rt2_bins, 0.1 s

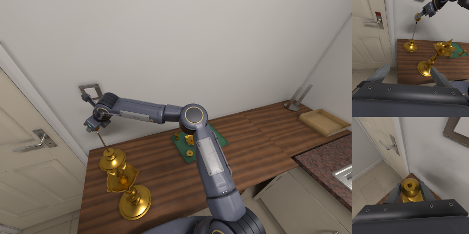R 612 194 1137, 43 53 -73, 77 -63 0, 50. L 185 314 1167, 78 -21 -59, -18 -98 11, 110. Base. Head -19 41. Camera 52 -26 1598, 71 -24 -66, -32 -95 0

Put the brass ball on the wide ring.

0 128 128 122 128 128 128 163 128 128 128 128 128 128 0 128 128 128 128 128
